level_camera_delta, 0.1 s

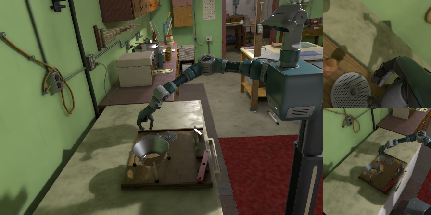R -149 661 1209, 1 100 0, -100 1 -1, 26, tips 15 26 124, 24 67 125, 6 67 125, -10 40 66, -22 39 60. Base. Camera 739, -4 41 91, 100 10 0

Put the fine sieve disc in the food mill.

R502500494500497500499t500500500i500500500m500500500r500500500l500500500
